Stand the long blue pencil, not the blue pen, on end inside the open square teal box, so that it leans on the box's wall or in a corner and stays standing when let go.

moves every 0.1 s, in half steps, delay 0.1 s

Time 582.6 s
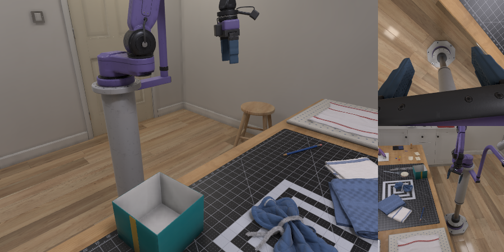C525 R533538467509599493511492401094e476447446

hold
R504502497502504501500
R507506495506512501494
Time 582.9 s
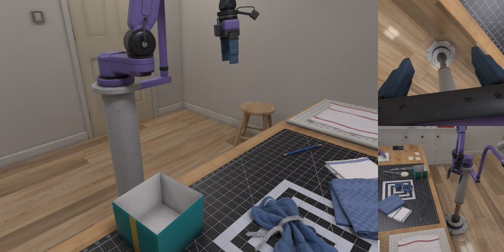C525 R533538467508599493510493401094e476447446

R510510490509522500500
R515512485511530501496
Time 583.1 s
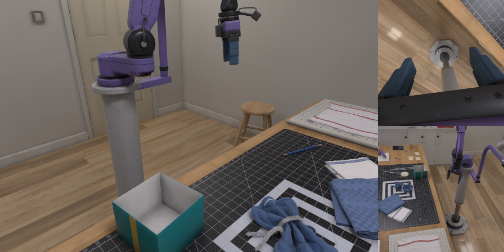C525 R534539466508600496502496400088e477447445

R519516483512534502500
R520518481515534502496
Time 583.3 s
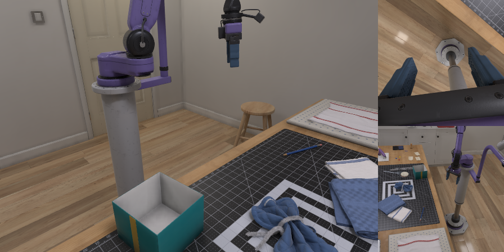C525 R536541464507600500489501401084e479448444

R520518481515534502500
R522518480512534502496
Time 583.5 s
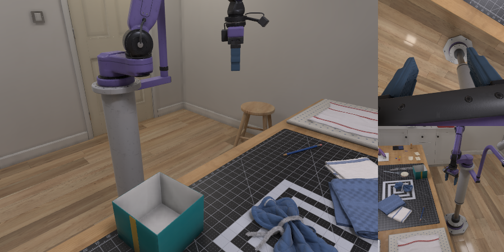C525 R538543462506600505475507403080e481449443

R522518480512532502500
R522518480515532502496
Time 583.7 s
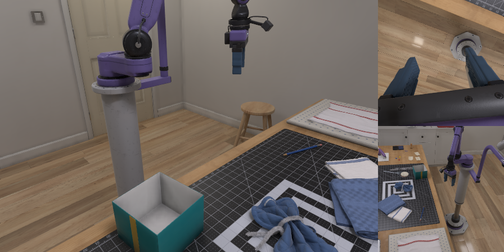C525 R541545460506599509463511408076e484450442

R521520479515534502500
R523522479512534502495
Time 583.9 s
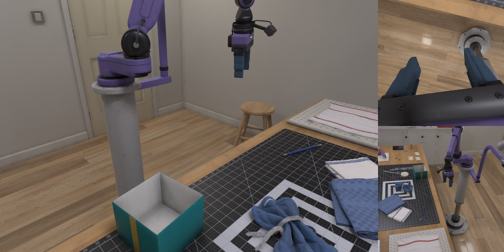C525 R543547458507599514452516414072e486451440

R523522479512534502500
R523522479513534501496
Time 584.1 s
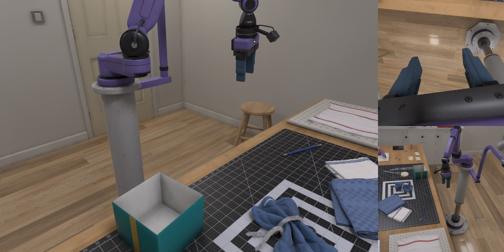C525 R546550455508598518440519422067e489452439

R524522477513532501500
R525522475515532502496
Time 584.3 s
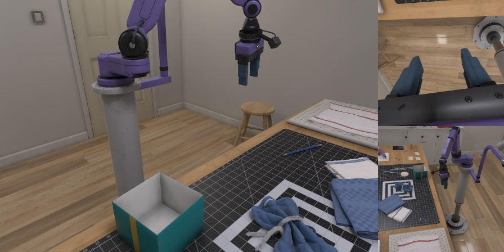C525 R549552453510597522431523431063e491453437

R524524477514534503500
R524524477512534502496
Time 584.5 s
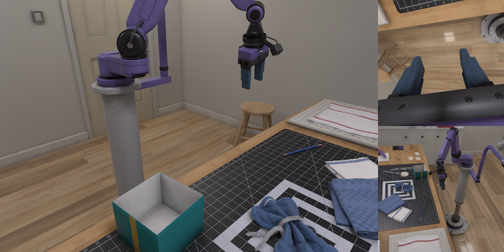C525 R551554451512596526425525439059e493454435

R526526478513534501500
R527526476513534501495
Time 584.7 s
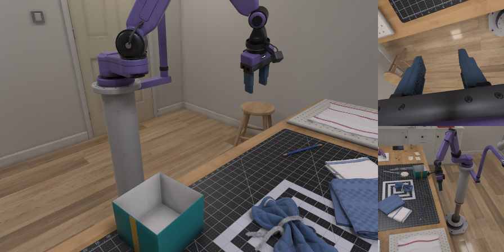C525 R553557448514595528417527451055e496456433

R525526475512534502500
R524526477514532503496
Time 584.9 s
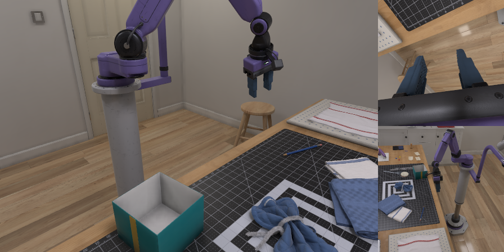C525 R557561445518593532410529467050e500460430

R524526477515532502500
R524526477513534501496
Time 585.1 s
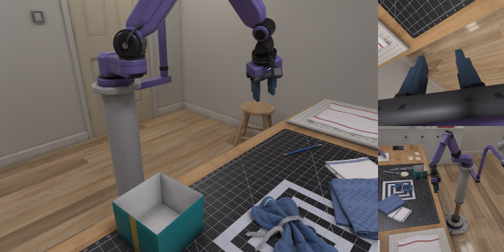C525 R560564442522591535406530480046e502462427

R526528478512534502500
R526528478512534502496
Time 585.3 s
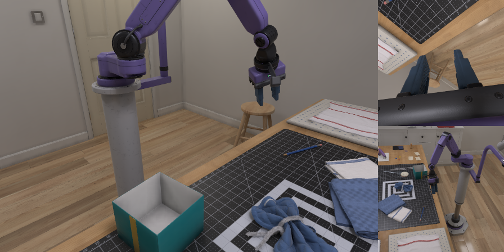C525 R563567440525590536405529494042e504465425

R524528477513534501500
R524528477513534501500
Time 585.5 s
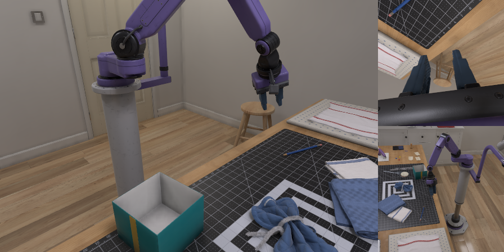C525 R566570437530588537405529509038e506468423

R523528479514532503500
R523528479514534503500
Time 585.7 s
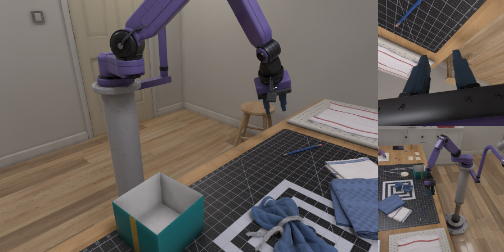C525 R568574435533586538406527522038e508471421

R523528479513534501500
R521530482513534501500
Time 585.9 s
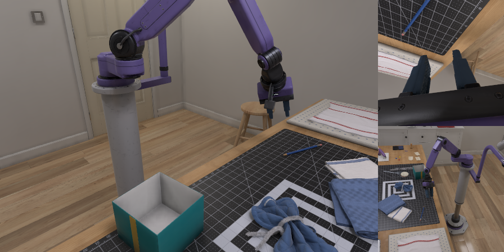C525 R571577432538584538410525536038e510474419

R521530482512534502500
R521530482512532502500
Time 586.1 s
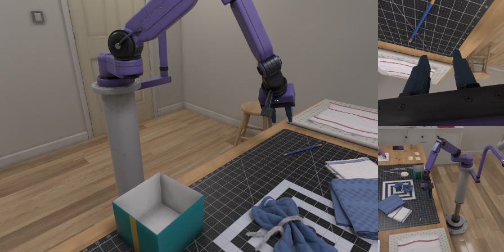C525 R573580431542583537415521548038e512477418

R520528484515534502500
R518528487515534502500
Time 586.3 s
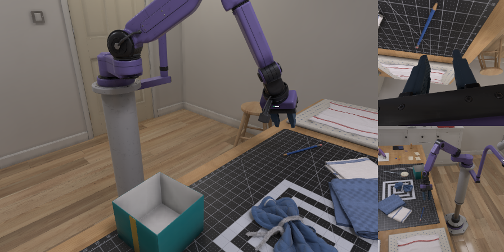C525 R575584429546581536422518560038e513480416

R518528487512534502500
R516530488512534502500
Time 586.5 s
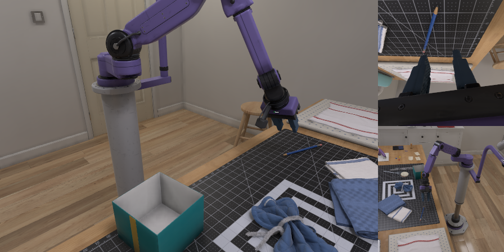C525 R577587427550580534431514571038e514484416

R515530490513532501500
R514528492513532501500
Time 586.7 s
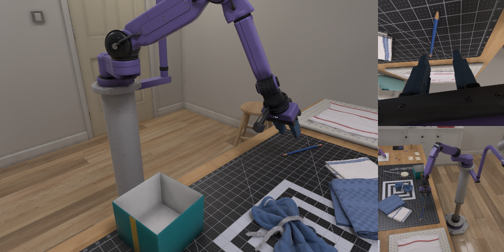C525 R579590426554578531440509579038e515487416

R512526495512532502500
R509522496511528501500
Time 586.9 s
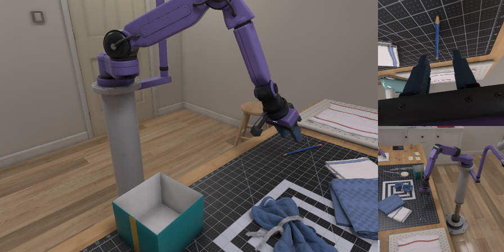C525 R580593426557577528450505587038e516490416

R506518497508520502500
R504512500506514501500
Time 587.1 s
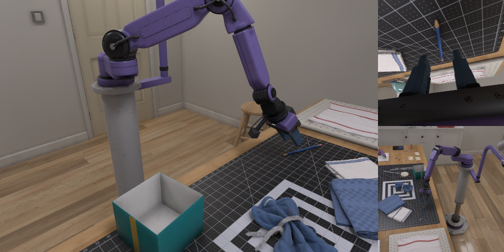C525 R581595425558577526458501591038e516492416

R502506501
R500502500500502500500
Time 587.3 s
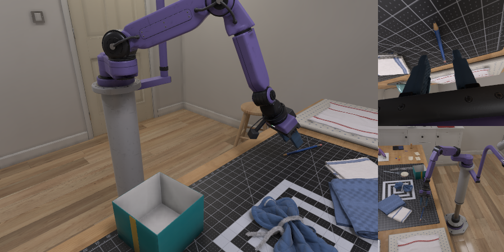C525 R581596425559577525460500592038e517493417

hold
hold
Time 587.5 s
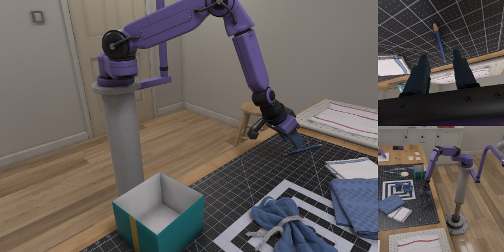C525 R581596425559577525461500592038e516493417

R501502498500500500494
R504516500
R507532504500502500486
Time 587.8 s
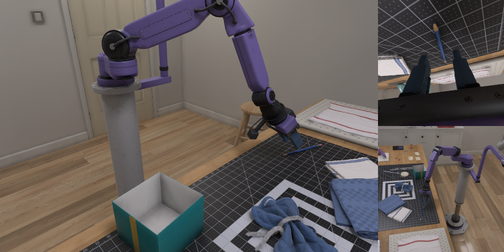C525 R582597425559577525461500592037e517494417

R504538505
R503532502500502500497
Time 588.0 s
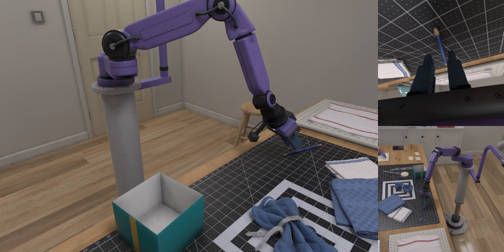C525 R582601426559577525462500592024e518498417

R502520501
R502512501
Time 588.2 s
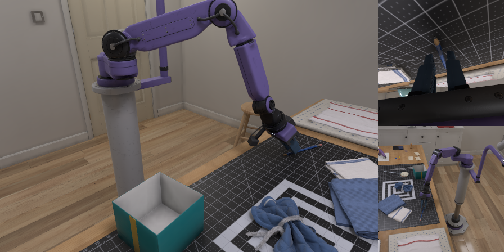C525 R583604426559577524462500593021e519500417

hold
hold
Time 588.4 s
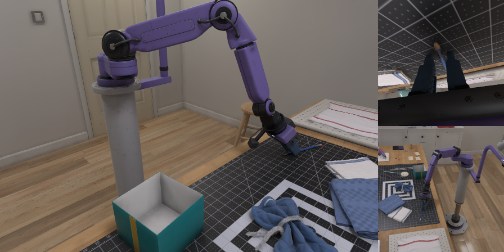C525 R583605426559577524462500593021e519501417

R500500500500500500479
hold
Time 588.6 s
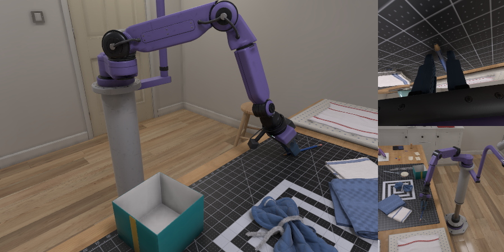C525 R583605426559577524462500593008e519501417

hold
hold
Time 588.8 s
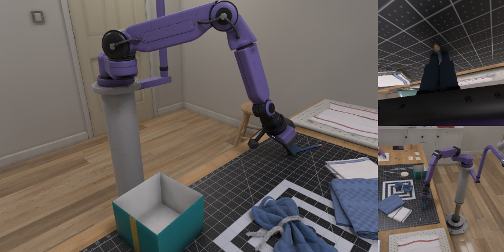C525 R583605426559577524462500593006e519501417

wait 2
R498488499504506500500
R497476498510514503500
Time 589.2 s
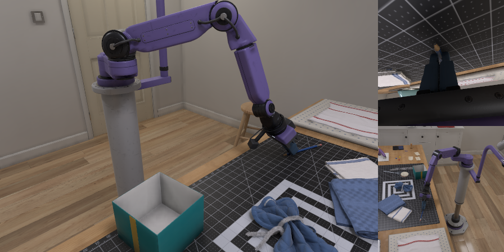C525 R583604426560576524464499593006e519500417

R496468495513522505500
R495466493517528507500
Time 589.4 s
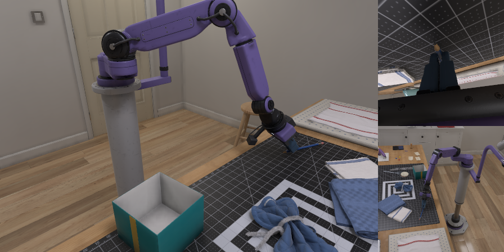C525 R582601425560576523472494596006e518497417

R490468490521530507500
R488470489521530507500
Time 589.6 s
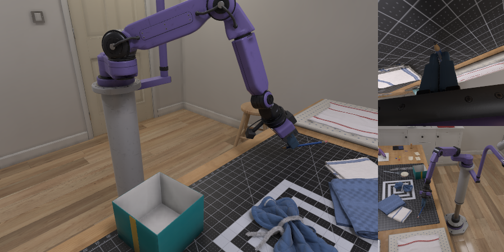C525 R581597424561576522483485597006e517493417

R486470488519530506500
R484470487519532506500
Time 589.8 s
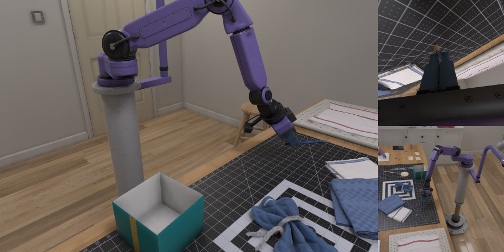C525 R580594423561576521495478597006e515489417

R484470484520532505500
R483470481520530505500
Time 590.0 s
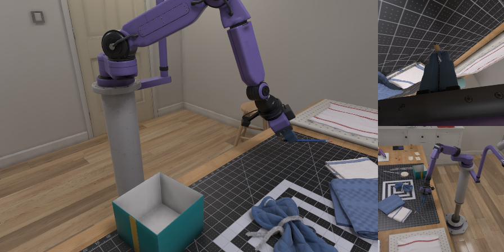C525 R578590421562576519508470595006e513486416

R483470481520530505500
R480472482520530505500
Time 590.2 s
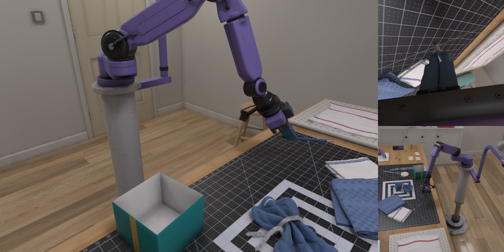C525 R576587419563576517520463591006e511483415

R478472481520530505500
R477470480522530505500
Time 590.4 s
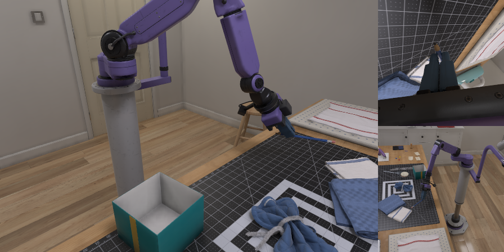C525 R573584417564575516531456585006e509479414

R476470477520530505500
R474472476520532505500
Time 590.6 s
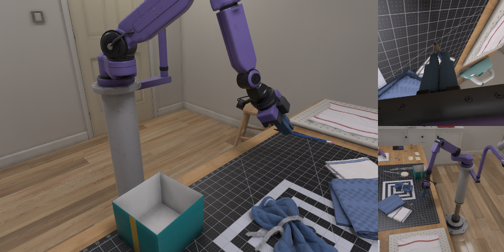C525 R570580415564575514541450577006e506476413

R472472475520530505500
R471472474520530505500
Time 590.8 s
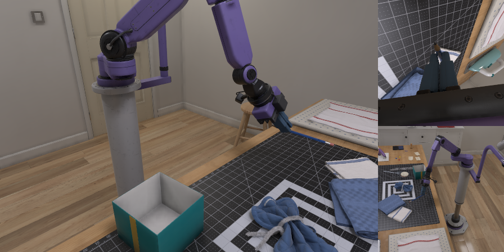C525 R567577412564575513551445567006e503473412

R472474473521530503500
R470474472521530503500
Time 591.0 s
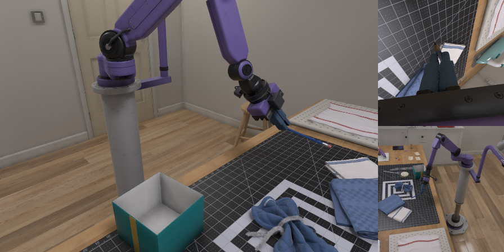C525 R565575410565575511557442558006e501471412

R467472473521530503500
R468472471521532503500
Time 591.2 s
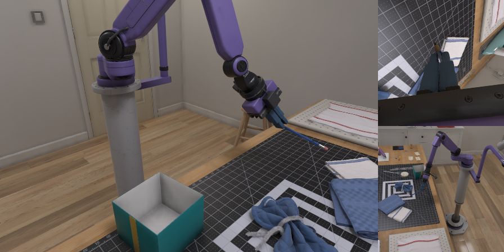C525 R561572407565575510564438547006e498468411

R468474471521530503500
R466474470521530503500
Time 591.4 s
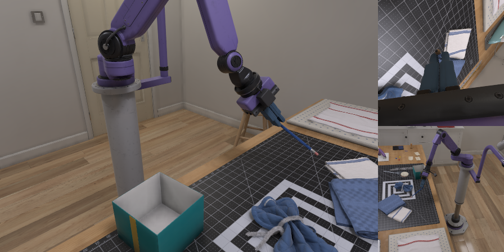C525 R557568403566575508570435530005e492464409

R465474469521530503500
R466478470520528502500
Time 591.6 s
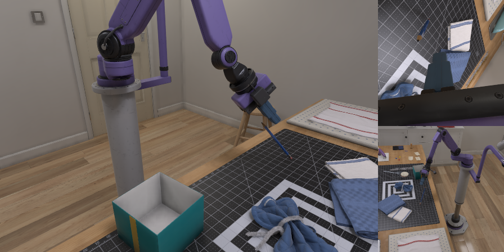C525 R553565399566575507573434516000e488461408

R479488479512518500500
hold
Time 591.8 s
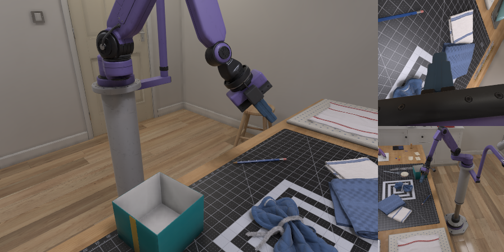C525 R550563397566575505574433507000e486460407

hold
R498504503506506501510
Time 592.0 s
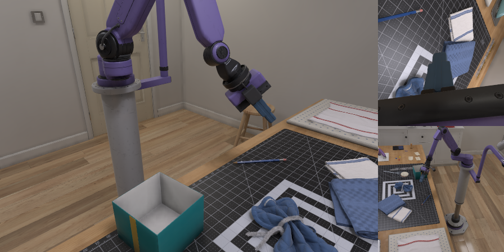C525 R550563396566575505574433506000e486460407

R494508506512514500523
R492512509518520501500
